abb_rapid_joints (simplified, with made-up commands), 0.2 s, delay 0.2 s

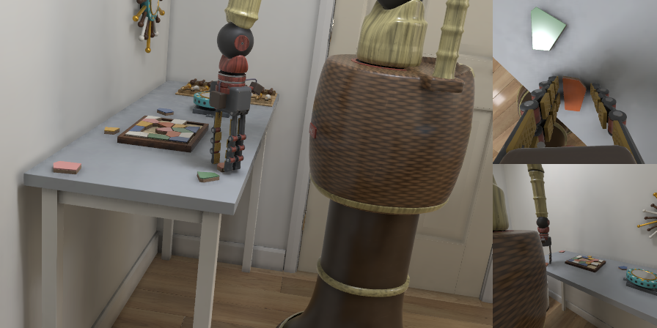R joints -14 22 47 102 -1 9 -22, 434 103 27, 0 0 -100, 61 -79 0, 46. Torso joints 309. Base. Camera 601 1467 457, -15 -94 -30, -99 13 10
MoveAbsJ [-14.3,21.8,47.3,101.9,-1.0,8.9,-22.2], v10, fine, tool0;
g_MoveTo 45.6;
Set_torso [308.7];
Set_base [0.0,0.0,0.0];

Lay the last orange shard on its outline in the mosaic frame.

MoveAbsJ [-14.3,21.8,47.3,101.8,-1.1,8.8,-22.1], v10, fine, tool0;
g_MoveTo 30.5;
Set_base [0.0,0.2,0.0];
